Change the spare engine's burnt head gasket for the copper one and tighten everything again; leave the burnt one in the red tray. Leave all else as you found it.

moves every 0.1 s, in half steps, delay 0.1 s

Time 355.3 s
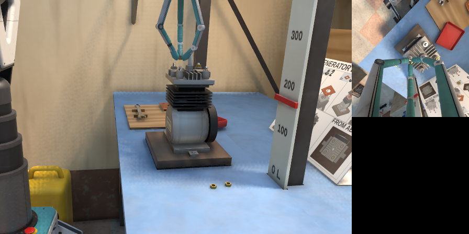C516 R502525457504600506586494551008t500490698i509505699m491506699e446476386

R498470500500502500500
R501448486500514500500
R506444469500532502500
R511482449501568504500
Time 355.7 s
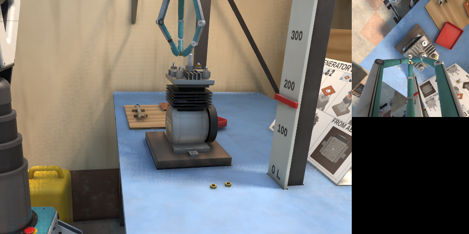C516 R503521456504600506587494549008t500490698i509505699m491506699e446475387

R514534435501602506500t500508497i485492493m514491494e473514469
R515580430502628509500e465528459
R515600432501640508500
R514608433501644506500
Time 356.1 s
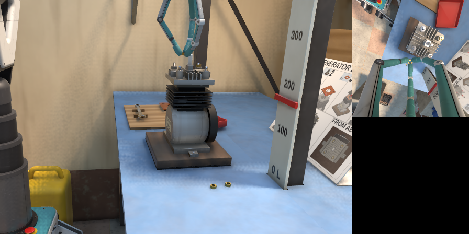C516 R505523447503600505600497503008t500489698i509505698m491505699e442475383

R514612435501644506500
R514612437501644506500
R514612435499644506500
R514612437499644504500e477534480
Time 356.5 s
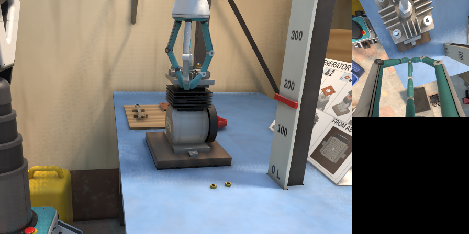C516 R508542436502600504571501430008t500489698i508505698m491505699e438482378

R514612437499646504500e477532482
R512612437500646502500
R514612437497646504500
R512614437497644504500
